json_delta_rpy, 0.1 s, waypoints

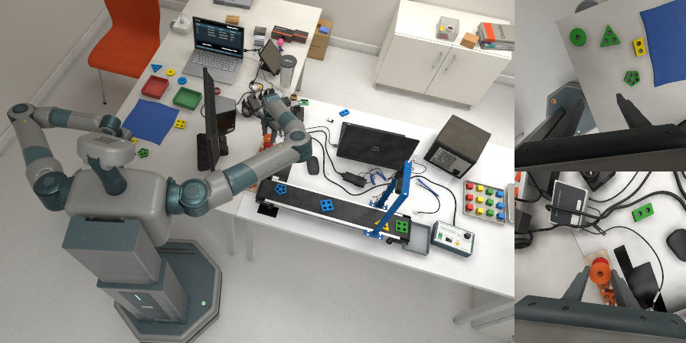R 613 -502 79, -1 -1 -100, -74 -67 1, 50. L 417 151 119, 1 0 -100, 90 -43 1, 78. Base. Camera -515 -443 1627, 51 0 -86, 4 -100 3

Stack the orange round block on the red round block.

{"right": {"position": {"x": -0.6, "y": 0.3, "z": -9.1}, "rotation": {"roll": 0.0, "pitch": 0.1, "yaw": 0.0}, "grip": 0.31}, "left": {"position": {"x": 0.3, "y": 0.0, "z": -0.2}, "rotation": {"roll": -0.1, "pitch": 0.0, "yaw": 0.0}}, "base": {"forward": -0.2, "left": 0.2, "turn_left": 0.0}}
